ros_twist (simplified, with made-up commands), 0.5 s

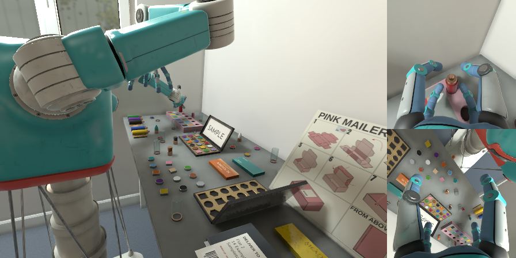R 289 27 306, 0 0 -100, 0 100 0, 126, tips 0 -73 123, 72 0 123, 0 72 123, -72 0 123. L 686 625 99, 55 73 -41, 75 -20 63, 50, tips 0 32 123, 31 0 123, 0 -32 123, -32 0 123. Base. Camera 75 -666 402, 46 82 -33, 88 -48 4

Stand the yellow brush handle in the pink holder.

right_twist: {linear: {x: 0.000, y: 0.000, z: 0.000}, angular: {x: 0.00, y: 0.00, z: 0.00}}
right_gripper: {position: 0.126}
right_thumb: {thumb_x: 0.000, thumb_y: 0.000, thumb_z: 0.000}
right_index: {index_x: 0.000, index_y: 0.000, index_z: 0.000}
right_middle: {middle_x: 0.000, middle_y: 0.000, middle_z: 0.000}
right_ring: {ring_x: 0.000, ring_y: 0.000, ring_z: 0.000}
left_twist: {linear: {x: -0.161, y: -0.133, z: 0.029}, angular: {x: -0.28, y: 0.69, z: -0.39}}
left_gripper: {position: 0.050}
left_thumb: {thumb_x: 0.000, thumb_y: 0.000, thumb_z: 0.000}
left_index: {index_x: 0.000, index_y: 0.000, index_z: 0.000}
left_middle: {middle_x: 0.000, middle_y: 0.000, middle_z: 0.000}
left_ring: {ring_x: 0.000, ring_y: 0.000, ring_z: 0.000}
cmd_vel: {linear: {x: 0.000, y: 0.000}, angular: {z: 0.000}}
